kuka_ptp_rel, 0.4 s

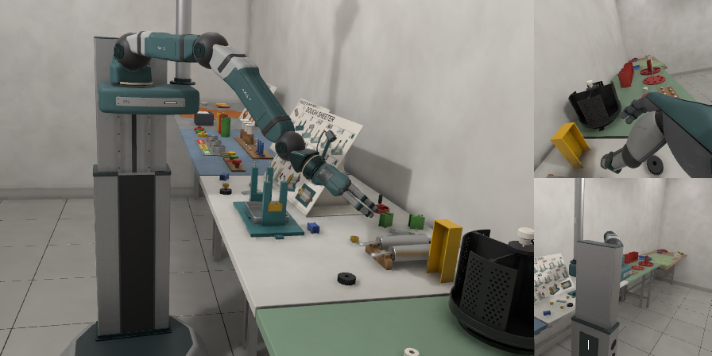R joints -34 80 53 -16 67, 727 498 1032, 19 80 -57, 97 -23 0, 70, tips 15 4 124, 21 89 125, 4 89 125. Torso joints 849. Base. Camera 1735 -88 1389, -92 30 -26, 30 95 6

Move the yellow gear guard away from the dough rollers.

PTP_REL {A1 -0.02, A2 -0.34, A3 0.53, A4 -0.24, A5 0.01}
GRIP(69.9)
SET_base({forward 112.8, left 7.2, turn_left 7.64})
